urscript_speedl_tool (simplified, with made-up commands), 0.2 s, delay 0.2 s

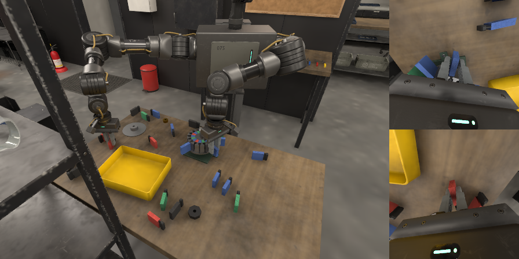R -390 614 725, 0 100 0, -100 0 0, 11. L 73 574 629, 0 100 0, -78 0 -63, 21. Base. Camera 641, -1 60 80, 100 1 0

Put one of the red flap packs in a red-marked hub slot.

right: speedl(in_tool([0.000, -0.008, -0.104, 0.00, 0.00, 0.02]), a=5)
right: rq_move(255)
left: speedl(in_tool([0.000, 0.002, -0.015, 0.00, 0.00, 0.00]), a=5)
left: rq_move(211)
set_base([0.000, 0.000, 0.00])
